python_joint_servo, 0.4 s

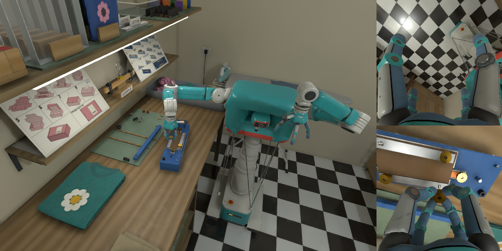R joints 31 88 -13 107 -86 102 -127, 389 -482 960, 0 1 -100, 90 -44 0, 16, tips 0 -15 123, 15 0 123, 0 14 123, -14 0 123. L joints 106 47 -52 94 -66 116 -11, 401 131 1163, 0 0 -100, 0 -100 0, 126, tips 0 73 123, 73 0 123, 0 -73 123, -73 0 123. Torso joints 385. Base. Camera 1334 -101 1773, -78 -23 -58, -31 95 4
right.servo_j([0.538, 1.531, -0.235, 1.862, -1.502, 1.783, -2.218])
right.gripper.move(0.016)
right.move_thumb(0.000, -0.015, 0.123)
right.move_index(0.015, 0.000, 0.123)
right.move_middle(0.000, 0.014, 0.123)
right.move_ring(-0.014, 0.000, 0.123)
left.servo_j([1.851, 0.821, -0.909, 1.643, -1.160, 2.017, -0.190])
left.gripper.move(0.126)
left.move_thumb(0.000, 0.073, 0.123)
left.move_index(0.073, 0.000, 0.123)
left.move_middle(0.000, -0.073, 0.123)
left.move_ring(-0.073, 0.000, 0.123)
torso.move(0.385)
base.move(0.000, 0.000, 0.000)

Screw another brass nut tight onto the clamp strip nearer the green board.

right.servo_j([0.547, 1.524, -0.243, 1.856, -1.508, 1.788, -2.218])
right.gripper.move(0.000)
right.move_thumb(0.000, -0.001, 0.116)
right.move_index(0.002, 0.001, 0.117)
right.move_middle(0.002, -0.007, 0.111)
right.move_ring(0.002, 0.001, 0.115)
left.servo_j([1.849, 0.819, -0.911, 1.636, -1.164, 2.017, -0.197])
base.move(0.012, 0.000, -0.003)
